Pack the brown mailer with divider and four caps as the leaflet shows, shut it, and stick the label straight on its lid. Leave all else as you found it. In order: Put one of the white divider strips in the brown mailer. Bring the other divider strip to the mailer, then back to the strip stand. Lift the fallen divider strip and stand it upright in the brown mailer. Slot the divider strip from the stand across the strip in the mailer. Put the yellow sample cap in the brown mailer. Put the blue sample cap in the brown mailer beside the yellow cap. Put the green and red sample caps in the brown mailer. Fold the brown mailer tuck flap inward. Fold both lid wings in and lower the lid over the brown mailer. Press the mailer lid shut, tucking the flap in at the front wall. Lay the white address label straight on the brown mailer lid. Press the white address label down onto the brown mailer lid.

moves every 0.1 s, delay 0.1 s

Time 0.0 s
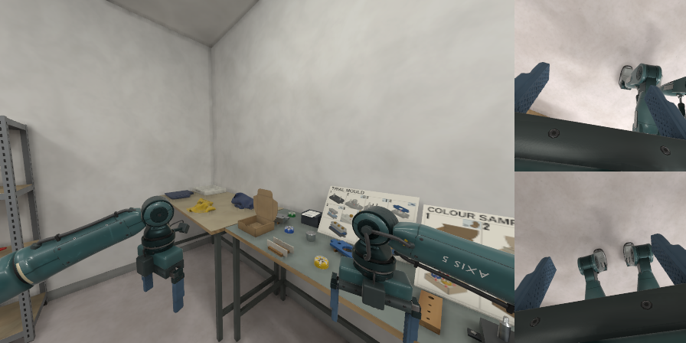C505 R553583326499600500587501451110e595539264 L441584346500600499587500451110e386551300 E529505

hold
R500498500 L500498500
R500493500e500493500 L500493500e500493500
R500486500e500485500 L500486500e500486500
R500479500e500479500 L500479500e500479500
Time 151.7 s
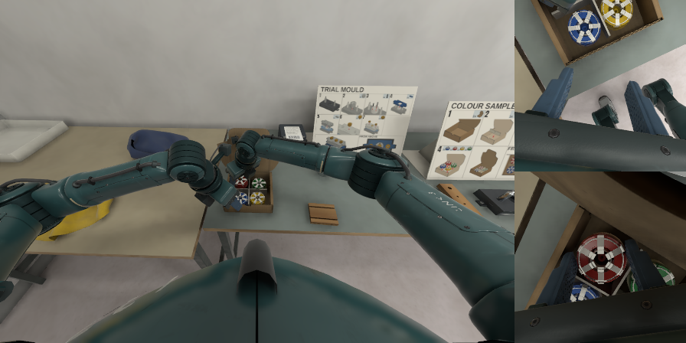C546 R480620361477594524575501566056e557559310 L479601322521594525578499437060e395563292 E500546

R500506500
R500506500
R500505500
R500505500
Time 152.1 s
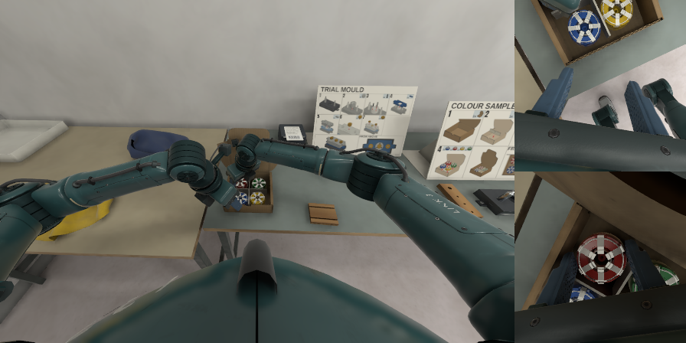C546 R480623361477594524575501566056e557560310 L479601322521594525578499437060e395563292 E500546

R500506500
R500506500
R500506500
R500500500
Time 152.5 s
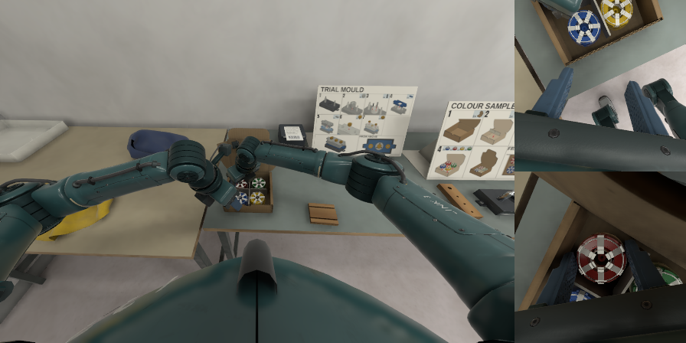C546 R480624361477594524575501566056e556561310 L479601322521594525578500437060e395563292 E500546

hold
hold
hold
hold
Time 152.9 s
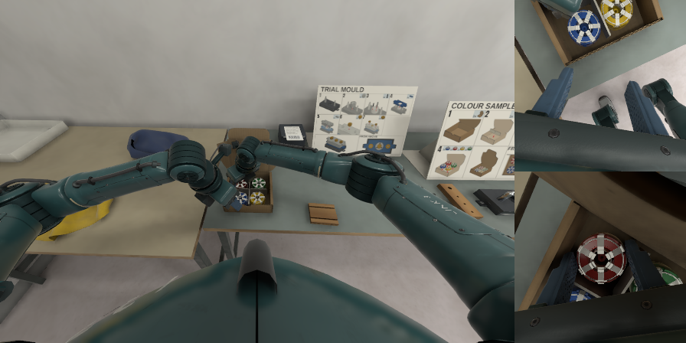C546 R480624361477594524575501566056e556561310 L479601322521594525578499437060e395563292 E500546

hold
R500500500500500500510
R500500500500501500505
hold
hold
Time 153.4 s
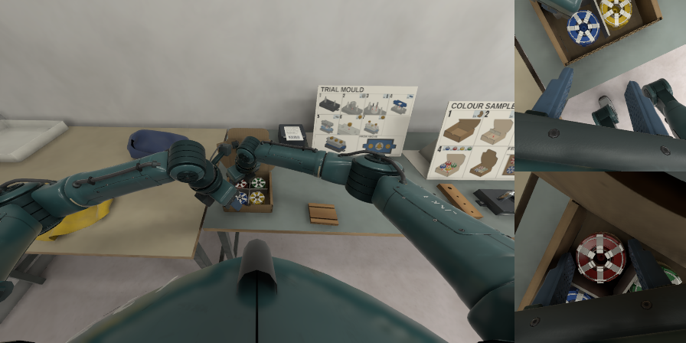C546 R480624361478594524575501566062e556561310 L479601322521594525578499437060e395563292 E500546

hold
hold
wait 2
R501496500
R501486499
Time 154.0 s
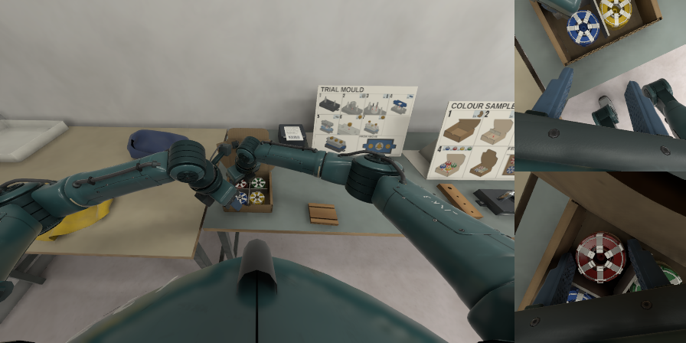C546 R480624361478594524575501566061e556561310 L479601322521594525578499437060e395563292 E500546

R502476498
R505472496
R510472490500499499500 L500496502500503501495
R519472480500498499500 L501486508499509503500
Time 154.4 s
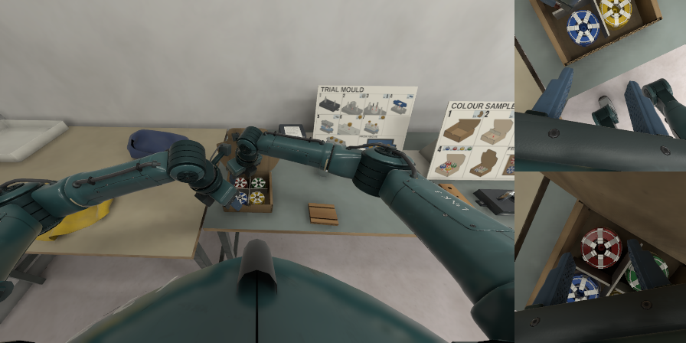C546 R482614359478594524575501566061e559558311 L479601322521595525577499437060e395563292 E500546

R525473471500495499496 L502478513498515505496
R528477466499489498500e538486496 L502475515497517506495
R528481463498484496496 L501475514497518507500
R528483462498482496500 L500475514498517507495
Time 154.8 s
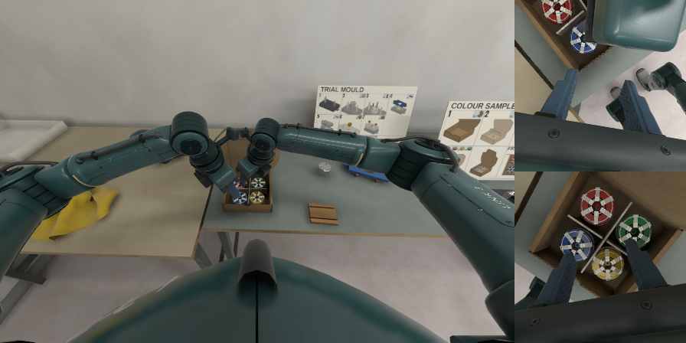C546 R492603347477595522567499574053e574552310 L479592327519597518562502422050e398558297 E500546

R528482462498481496496 L501474515498517506500
R528482462498482496500 L501474515498517506495
R527482462498482496496 L501475515498518506500
R527483462498482496500 L501476515498518506495
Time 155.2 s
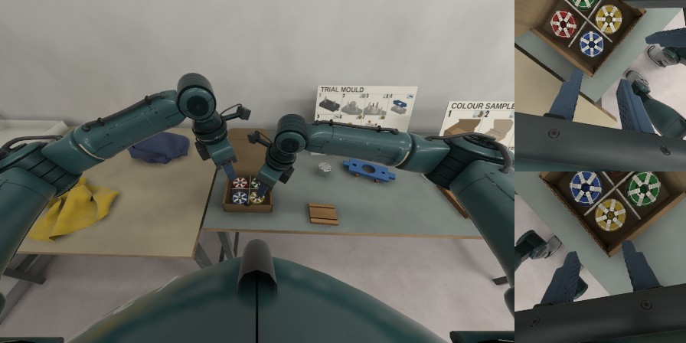C546 R504596331478597515546497589045e588548306 L480581334513599510539504408040e404550303 E500546

R528482462497481495496 L501476516498517506500e515473511
R529481462498481496500 L500477516498517507495e515468510
R528482462498481496496 L500479517498517507500e514467508
R528483462498482496500 L501482518498517506496
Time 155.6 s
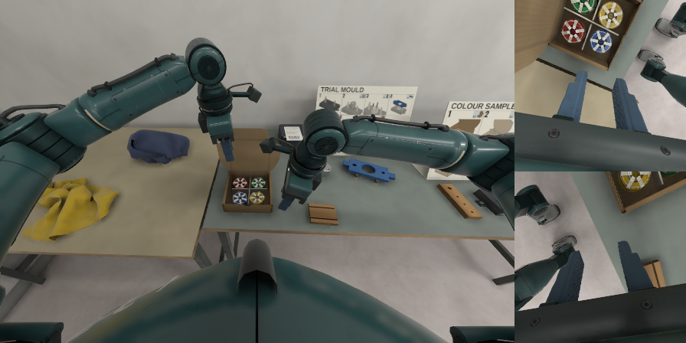C546 R516588315481598508520496598037e599543300 L480571340505600504514503401030e410539307 E500546

R524485468498485496496 L501484525498514505500e519474506
R513492482498491498500 L503487537e524477506
R503497495499497499496 L505489547
L505495553501500500500
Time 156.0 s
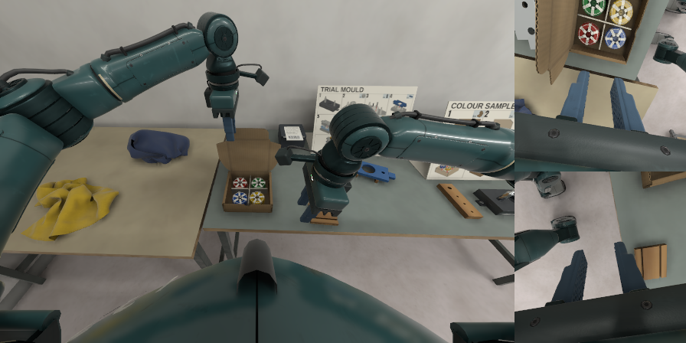C546 R524583304484599503502497600029e607539295 L481564353500600501498501400026e419528311 E500546

R500501501500500500497 L504499546
L503501525501500500500
hold
hold
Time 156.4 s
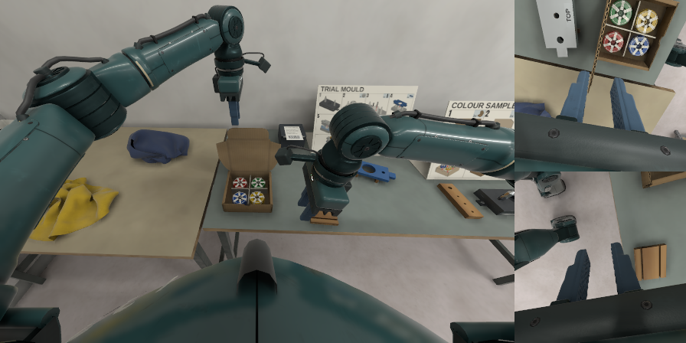C546 R524583304485599503502497600026e607539295 L482563368500600501498501400026e433525313 E500546

hold
R500500500
hold
hold
L500501499
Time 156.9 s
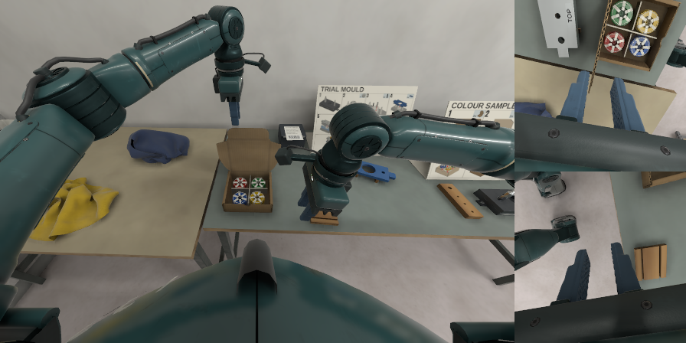C546 R524583304485599503502497600026e607539295 L482563368500600502498502400026e433525313 E500546

hold
hold
hold
L500509504497500500500
L501517507494500500500
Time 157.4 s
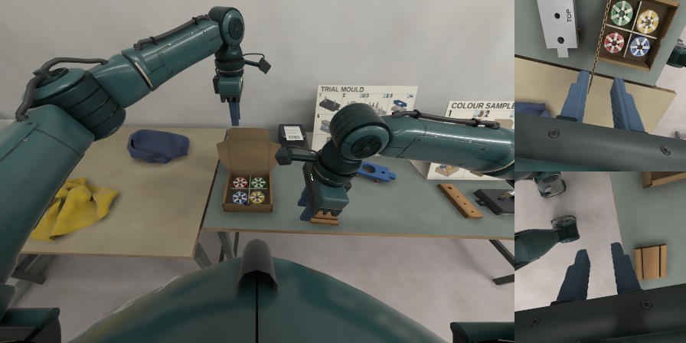C546 R524583304485599503502497600026e607539295 L482563368500600502498502400026e433525313 E500546

L502520506494501501500
L502518504496500501500
L501516502498500500500
L500516500
